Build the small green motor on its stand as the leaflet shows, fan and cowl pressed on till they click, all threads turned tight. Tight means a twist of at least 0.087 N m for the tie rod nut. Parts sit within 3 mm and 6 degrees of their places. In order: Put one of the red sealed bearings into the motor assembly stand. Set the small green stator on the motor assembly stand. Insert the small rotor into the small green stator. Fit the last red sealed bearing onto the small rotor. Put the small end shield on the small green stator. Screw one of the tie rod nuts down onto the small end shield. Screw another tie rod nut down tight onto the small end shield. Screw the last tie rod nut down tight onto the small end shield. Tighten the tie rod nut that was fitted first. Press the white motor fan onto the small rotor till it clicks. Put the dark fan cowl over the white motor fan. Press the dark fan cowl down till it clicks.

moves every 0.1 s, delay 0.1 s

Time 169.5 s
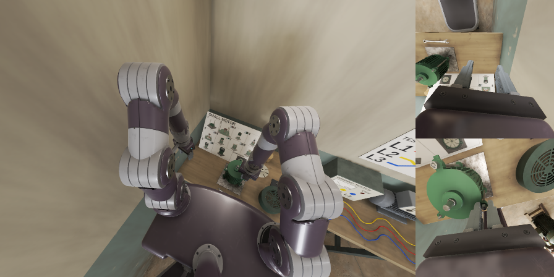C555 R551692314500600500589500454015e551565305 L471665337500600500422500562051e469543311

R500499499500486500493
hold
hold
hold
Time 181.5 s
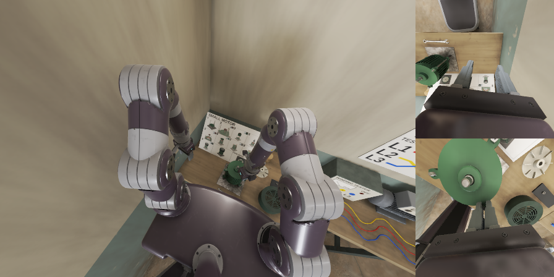C555 R551694314500600499595500532009e551567306 L471666337500600500422500562051e469544311

hold
hold
R500499499500500500510
R500499499500500500509
hold
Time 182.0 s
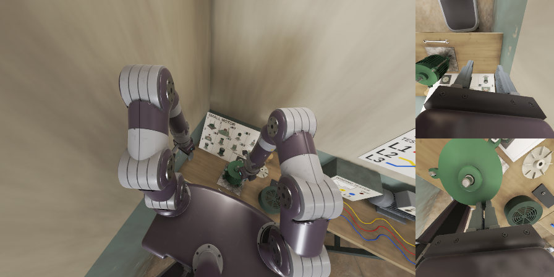C555 R551694314500600499595500532014e551567306 L471666337500600500422500562051e469544311

hold
hold
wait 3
R500500498
hold
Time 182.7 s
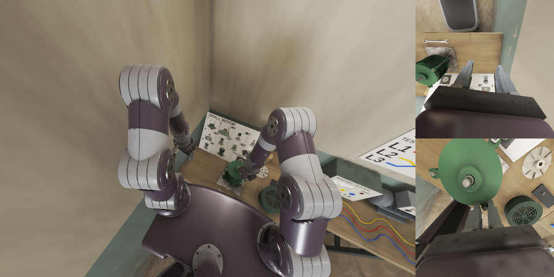C555 R551694314500600499595500532018e551567306 L471666337500600500422500562051e470544311

hold
R501499498
hold
hold
hold
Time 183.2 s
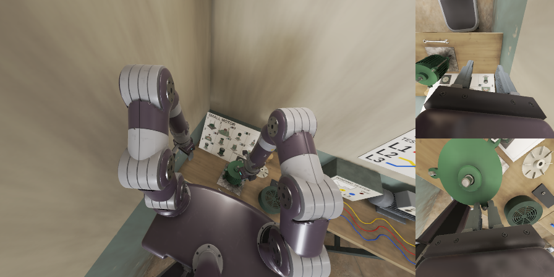C555 R551694314500600499595500532018e551567306 L471666337500600500422500562051e470544311

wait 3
R500493498
R501485498
R503478499500496500500
R506476499500492500503
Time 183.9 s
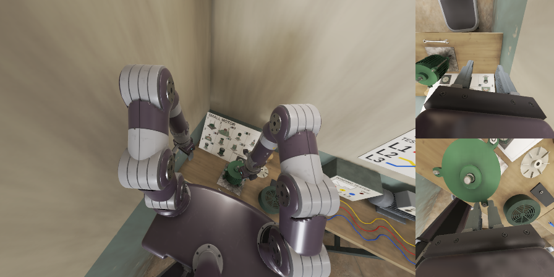C555 R552690314500600499594500533018e552564306 L471666337500600500422500562051e470544311

R509483499500489499500e507486489 Le500500500
R512494500499486499500e508497489
R517504498499479500500e514505495
R525508499498468500500e523509501 Le500499500
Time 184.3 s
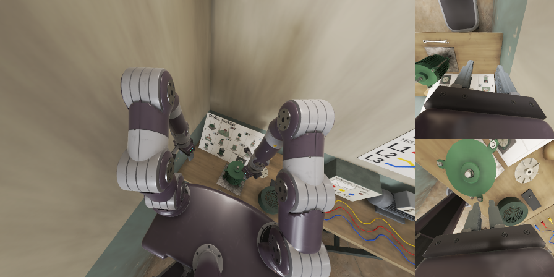C555 R555685314501600501588498548021e554559303 L471667337500600500422500562051e469545311

R535512500498456500500e531512506
R542517502499447500500
R541518503500449500500
R539517503501450500500
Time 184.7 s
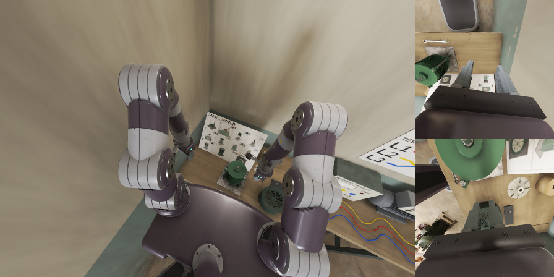C555 R569691314500600499542501591021e565563306 L471665337500600500422500562051e469543311

R538516502501450499500
R536515502501452499500
R526511501500466499500
R516506502500479499500
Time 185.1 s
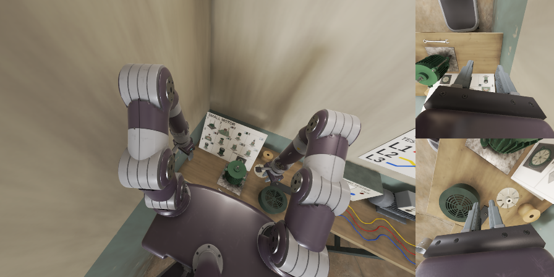C555 R585698315500600500473500596021e580571306 L471665337500600500422500562051e469543311

R511504501500486499500
R509504500500487499500
R509504500500487499500
R510503500500487500500
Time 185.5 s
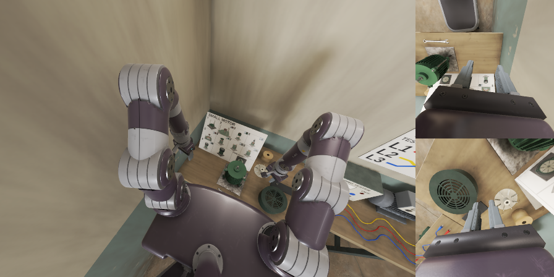C555 R590701315501600500452500588021e585574306 L471665337500600500422500562051e469543311

R510503501500488500500
R514506501499482500500
R525511502499467500500
R534515503499457501500
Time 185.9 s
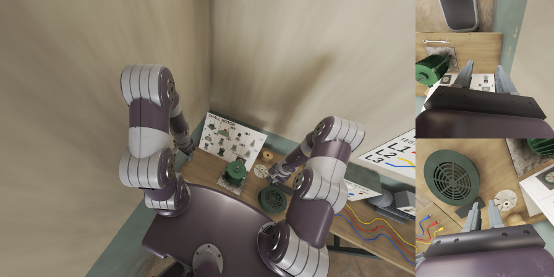C555 R596706316501600501430500571021e589579306 L471668337500600500422500562051e469546313

R536517503499455500500
R533515503498459500500
R527513502497467500500
R521515502497475500500e505522490 Le497513458
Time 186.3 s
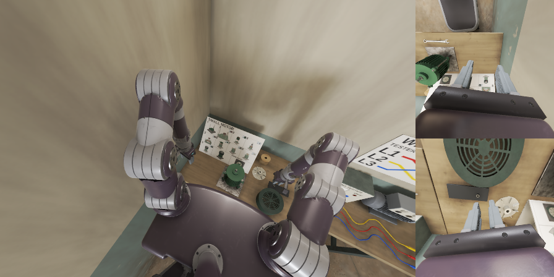C555 R609724316501600503401500515021e600597305 L471679337500600500422500562051e470553322

R515520503496483501500
R510521500495489501500e499528496 Le498508470
R507522499496493499500e497527499
R501519499
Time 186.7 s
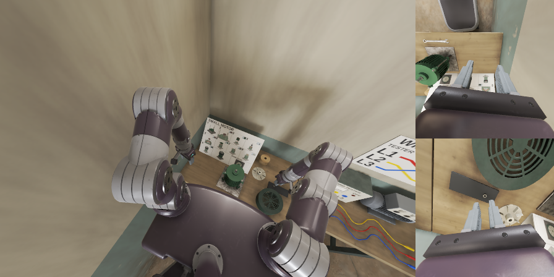C555 R615733317499600500400499491021e604606304 L471678338500600501422500562051e469555313

R500508501
R499505499
hold
R499500499
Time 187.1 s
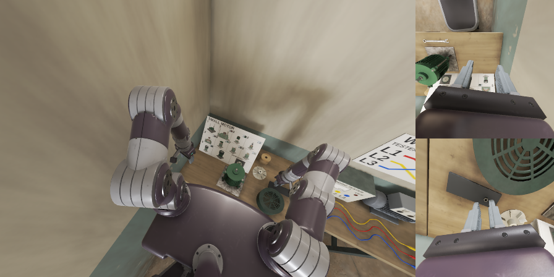C555 R616734317499600500400499491021e604609303 L471675337500600500422500562051e469554309

hold
hold
hold
hold
hold
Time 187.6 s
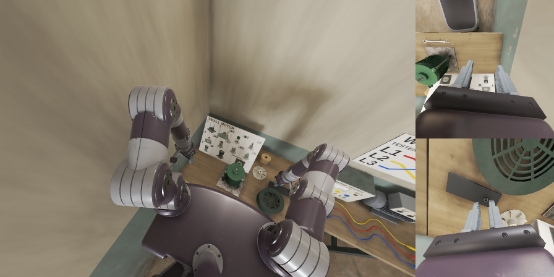C555 R615735317500600500400500491021e604610303 L471675337500600500422500562051e469554309

R499499499
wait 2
R499503500 Le500503494
R498509500500499500500
R498516500500498500500
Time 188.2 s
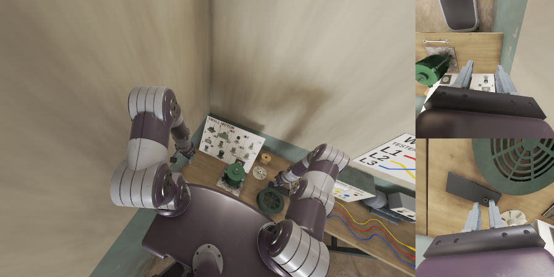C555 R615734317500600500400500491021e604610303 L471675337500600500422500562051e469554308

R498520500500497499500
R498518499
R499511499
R499505499
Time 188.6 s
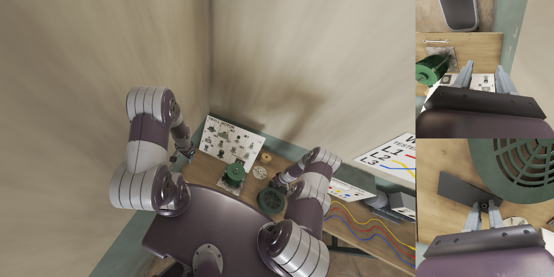C555 R615742317500600500401500487021e603617303 L471674337500600500422500562051e469553308

hold
hold
R500498500500500500479
hold
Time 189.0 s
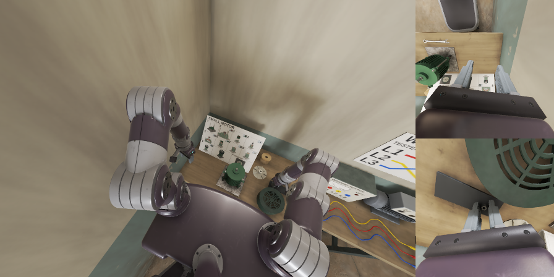C555 R614743317500600500401500487021e603618303 L471674337500600500422500562051e469553308

hold
hold
hold
hold
R500494499
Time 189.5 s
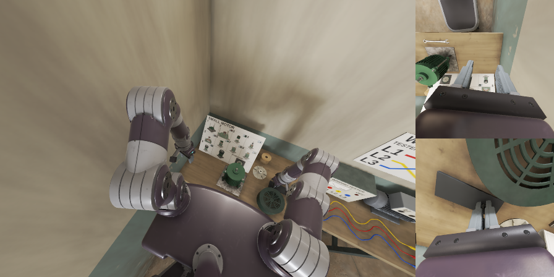C555 R615743317500600500401500487009e603618303 L471674337500600500422500562051e469553308

R499486499501499500500
R496475499500497500500
R492467499500493500500
R486468501500487500500
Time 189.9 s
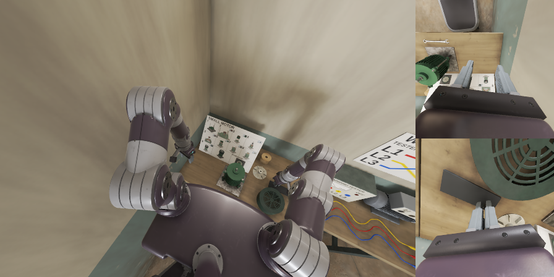C555 R613735317501600501401501484009e603612304 L471674337500600500422500562051e469553308

R479474502499480501500
R470477502499472501500
R464476503500465500500
R458473504500459500500
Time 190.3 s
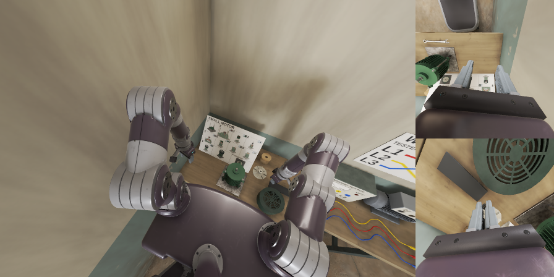C555 R603724319500600500413500450009e597599307 L471674337500600500422500562051e469553308

R452470505499454500500
R450470504499452500500
R449469503500452500500
R449470502500452500500
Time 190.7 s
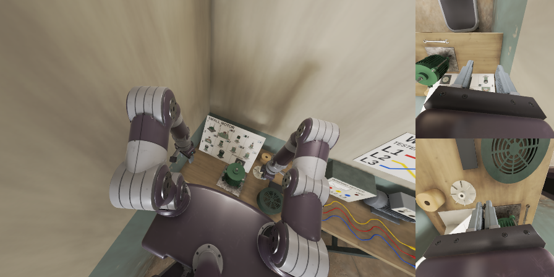C555 R583710322500600500466500406009e582585312 L471674337500600500422500562051e469553308

R449471500500451500500
R448471499499451500500
R449471499499452501500
R450471500499451501500
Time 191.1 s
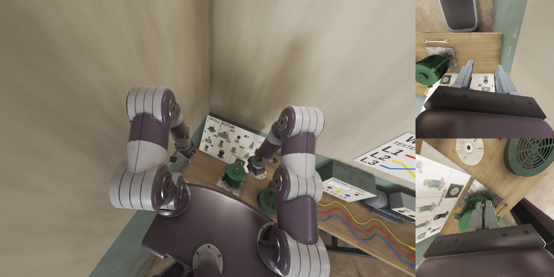C555 R561696324502600501538500407009e562572312 L471674337500600500422500562051e469553308

R450471501499451502500
R453471503499454501500
R457474503499458501500
R463481503500464501500
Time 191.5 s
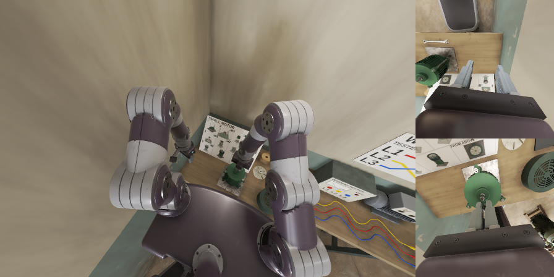C555 R541684326501600500589499455009e545561305 L471674337500600500422500562051e469553308

R471489502500472501500
R477502502500478501500
R483515501500483500500
R490523500500489500500
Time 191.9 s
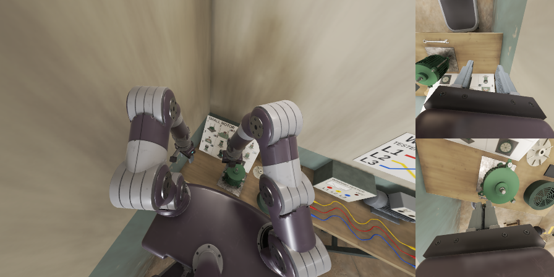C555 R529682328500600500600500494009e537559302 L472674337500600500422500562051e470553308

R495525500500495501500
R499521499
R501516499
R501510498501500500500
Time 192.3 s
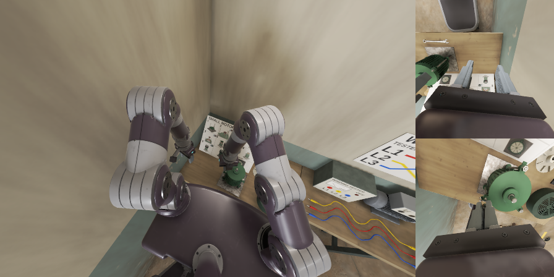C555 R527692328500600499600500502009e533568306 L472674337500600500422500562051e470553308

R501505498
hold
R500500499
hold
hold
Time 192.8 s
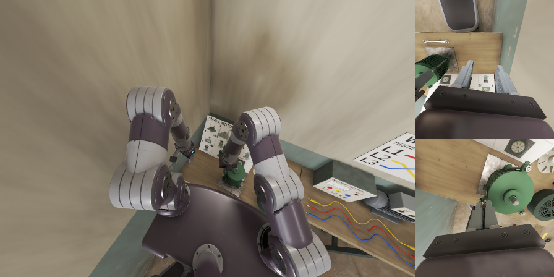C555 R527695328500600500600500502009e533570308 L472674337500600500422500562051e469553308

hold
hold
R501499498
R502499498
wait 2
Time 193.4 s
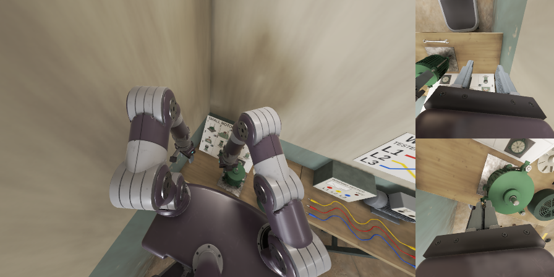C555 R527695328500600500600500502009e533570308 L472674337500600500422500562051e469553308

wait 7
R501501499
R501503498
R501504498
R501504498
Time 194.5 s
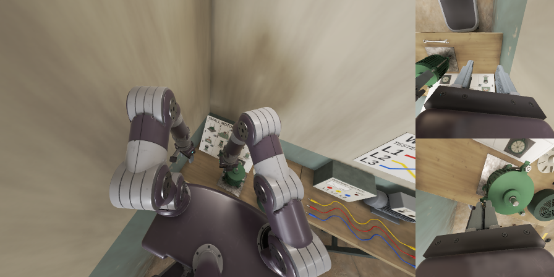C555 R527695327500600500600500502009e533571308 L472674337500600500422500562051e469553308

R501505498
R500505498
R500504498
R501504499
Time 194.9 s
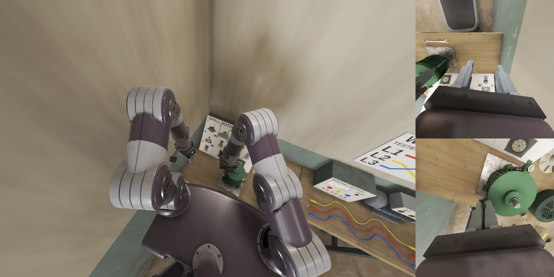C555 R527698327500600500600500502009e532573309 L472674337500600500422500562051e469553308

R501504499
R501504498
R500503498
R500502499
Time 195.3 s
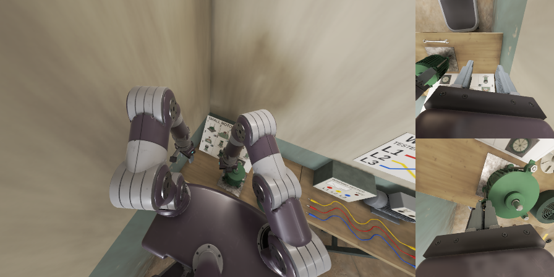C555 R527700327500600500600500502009e532575310 L472674337500600500422500562051e469553308

hold
R501499499
hold
hold
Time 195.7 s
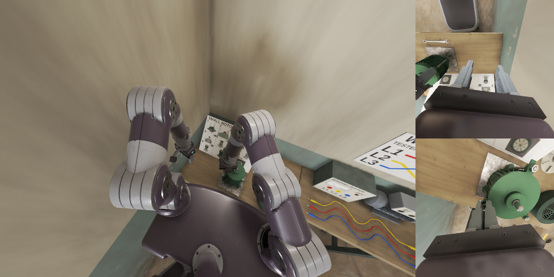C555 R527700328500600500600500502009e532575311 L472674337500600500422500562051e469553308

hold
hold
hold
R501499499500524500504
R501499499500548500500
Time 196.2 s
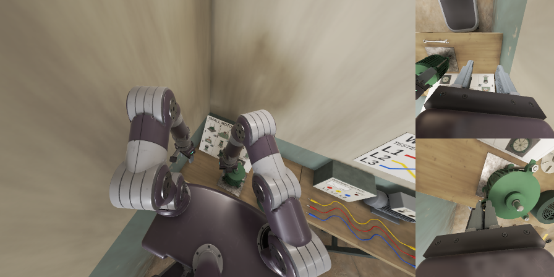C555 R527700327500600500600500496009e532575311 L472674337500600500422500562051e470553308

R501499499500556500500
R501499499500556500500
R501499499500557500500
R501499498500557500500
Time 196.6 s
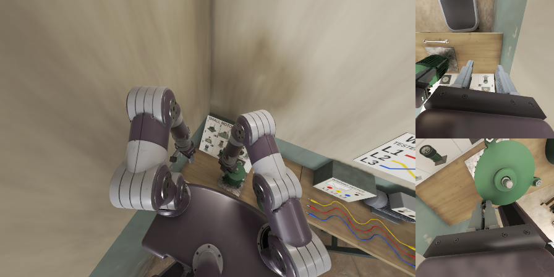C555 R527700327500600500563500422009e532575311 L472674337500600500422500562051e470553308

R501499498500556500500
R502499498500557500500
R502499498500557500500
R502499498500557500500
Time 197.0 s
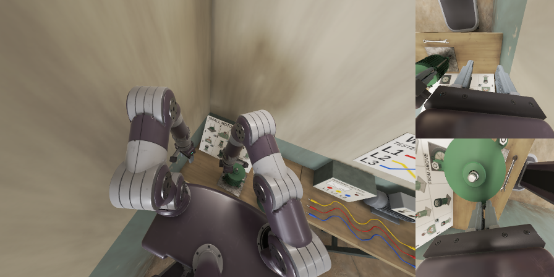C555 R527700327500600500481500402009e532575310 L472674337500600500422500562051e470553308

R502499497500556500500
R501499497500557500500
R501499497500557500500
R501499497500556501500
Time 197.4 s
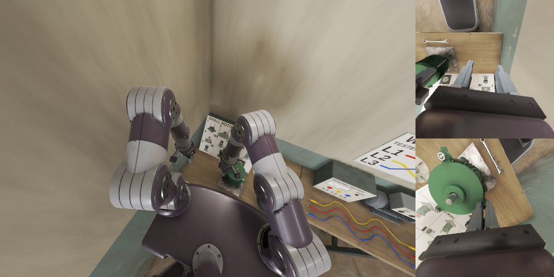C555 R527700327500600500412500452009e532575310 L472674337500600500422500562051e470553307

R501499497500557501500
R501500497499557500500
R501500497499557500500
R500500497500557500500
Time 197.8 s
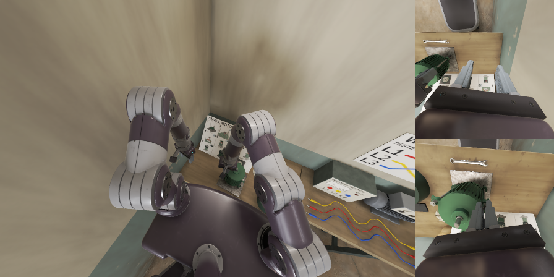C555 R527700328500600500407500536009e532575310 L472674337500600500422500562051e469553308

R500500497500556501500
R500500497500556501500
R500500497500557500500
R500500497500557500500
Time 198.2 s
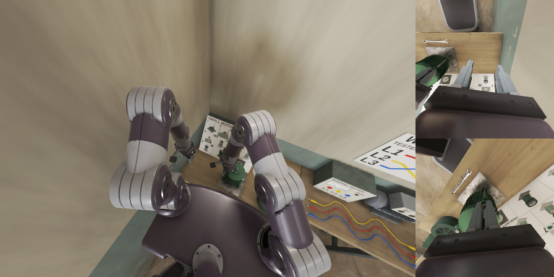C555 R527700327500600500468500595009e532575310 L471674337500600500422500562051e469553308

R500500497500556501500
R500500498500553501510
R500500498500533500507
R500499499500511500500
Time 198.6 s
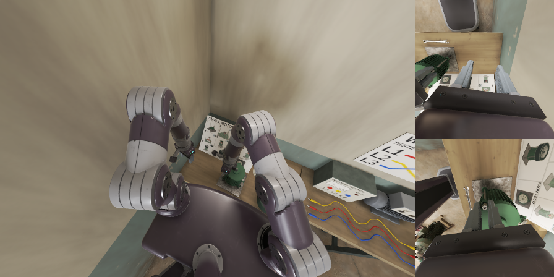C555 R527701327500600500545500589019e532576310 L471674337500600500422500562051e469553308

R500499499
hold
hold
hold
hold
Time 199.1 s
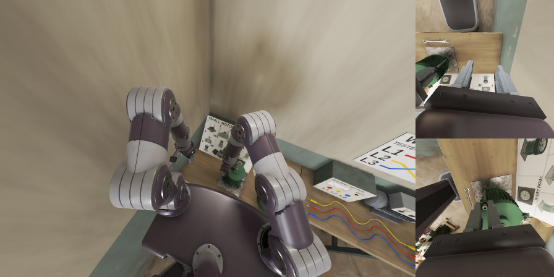C555 R527701327500600500548500588016e532576310 L472674337500600500422500562051e469553308

R500499498500476500500
R501499498500452500500
R501499499500443500500
R501499499500443500500
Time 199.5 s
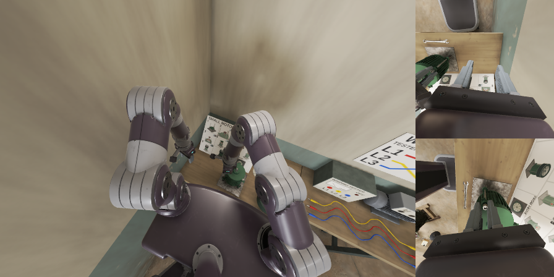C555 R527701327500600500504500600016e532576310 L472674337500600500422500562051e469553308

R500499498500443500500
R500499498500443500500
R501499499500443500500
R501499499501443500500
